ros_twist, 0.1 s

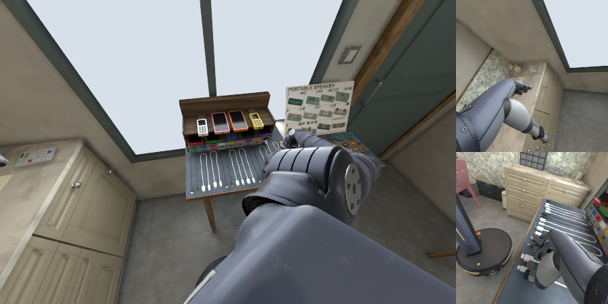R 171 -528 17, -29 32 -90, 69 73 4, 8, tips 17 31 107, 18 64 108, 6 44 74, -10 40 66, -21 39 60. L 608 60 454, 0 0 -100, -100 0 0, 96, tips 15 12 123, 21 -106 124, 4 -106 125, -13 -107 122, -28 -104 102. Base. Head -53 50. Camera 97 -62 690, 39 -51 -76, -79 -61 0

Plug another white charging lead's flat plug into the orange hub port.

right_twist: {linear: {x: -0.001, y: 0.022, z: -0.034}, angular: {x: 0.00, y: 0.00, z: 0.00}}
right_gripper: {position: 0.008}
right_thumb: {thumb_x: 0.000, thumb_y: 0.000, thumb_z: 0.000}
right_index: {index_x: 0.000, index_y: 0.000, index_z: 0.000}
right_middle: {middle_x: 0.000, middle_y: 0.000, middle_z: 0.000}
right_ring: {ring_x: 0.000, ring_y: 0.000, ring_z: 0.000}
right_little: {little_x: 0.000, little_y: 0.000, little_z: 0.000}
left_twist: {linear: {x: 0.000, y: 0.000, z: 0.000}, angular: {x: 0.00, y: 0.00, z: 0.00}}
left_gripper: {position: 0.096}
left_thumb: {thumb_x: 0.000, thumb_y: 0.000, thumb_z: 0.000}
left_index: {index_x: 0.000, index_y: 0.000, index_z: 0.000}
left_middle: {middle_x: 0.000, middle_y: 0.000, middle_z: 0.000}
left_ring: {ring_x: 0.000, ring_y: 0.000, ring_z: 0.000}
left_little: {little_x: 0.000, little_y: 0.000, little_z: 0.000}
cmd_vel: {linear: {x: 0.000, y: 0.000}, angular: {z: 0.00}}
head: {pan: 0.00, tilt: 0.00}
